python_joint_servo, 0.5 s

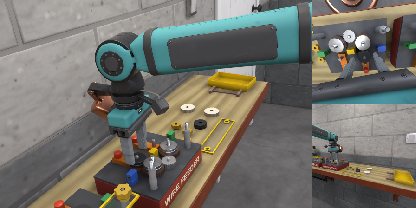R joints -5 -16 113 -1 83 3, 491 39 976, 0 -1 -100, -4 100 -1, 53. Camera 177 509 1350, 43 -80 -42, -90 -43 -9
arm.servo_j([-0.095, -0.277, 1.974, -0.010, 1.445, 0.061])
arm.gripper.move(0.053)

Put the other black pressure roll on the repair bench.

arm.servo_j([-0.096, -0.275, 2.000, -0.004, 1.416, 0.061])
arm.gripper.move(0.001)
